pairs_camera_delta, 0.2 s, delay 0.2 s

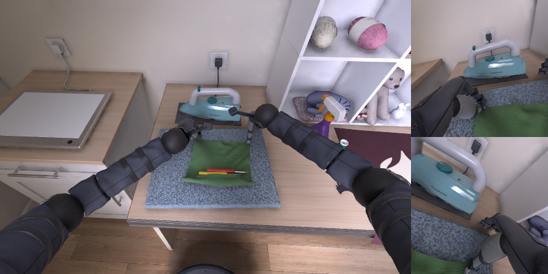R 184 -22 807, -5 63 77, 24 -74 62, 96, tips 15 -9 124, 21 102 126, 4 101 125, -13 102 122, -28 100 105. L -28 -4 766, 38 39 84, 24 83 -50, 0, tips 15 -41 125, 23 -52 126, 4 -48 125, -13 -47 122, -28 -49 109. Base. Head 0 50. Camera 1379, 0 -64 -77

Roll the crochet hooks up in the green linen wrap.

R: position x=+3 y=-9 z=+12 rotation rx=-0.9 ry=-0.4 rz=-0.3 grip=-16 thumb thumb_x=-1 thumb_y=+5 thumb_z=+1 index index_x=+0 index_y=-1 index_z=+0 middle middle_x=+0 middle_y=+0 middle_z=+0 ring ring_x=+1 ring_y=+1 ring_z=+0 little little_x=+0 little_y=+2 little_z=+0 | L: position x=+3 y=-9 z=+9 rotation rx=+2.1 ry=-0.3 rz=+0.2 thumb thumb_x=+2 thumb_y=-19 thumb_z=-8 index index_x=-2 index_y=+12 index_z=-5 middle middle_x=+0 middle_y=+5 middle_z=-3 little little_x=+0 little_y=+0 little_z=+0 | base forward=+0 left=+0 turn_left=+0.0 | head pan=+0.0 tilt=-0.1
